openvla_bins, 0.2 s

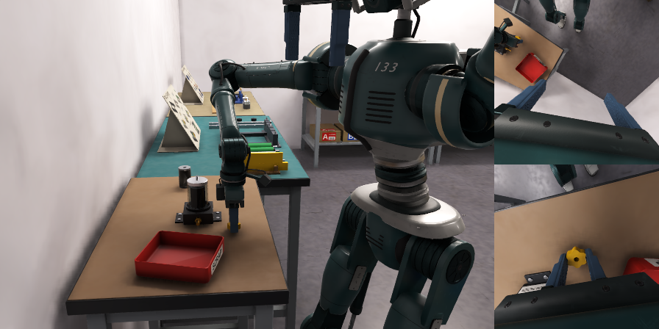R -36 161 1130, 0 95 32, 10 32 -94, 34. L 99 -166 635, 0 95 31, 43 28 -86, 110. Base. Camera 527, 0 -95 -31

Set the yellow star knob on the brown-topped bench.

128 131 129 128 128 128 0 128 128 128 128 128 128 255 128 128 128
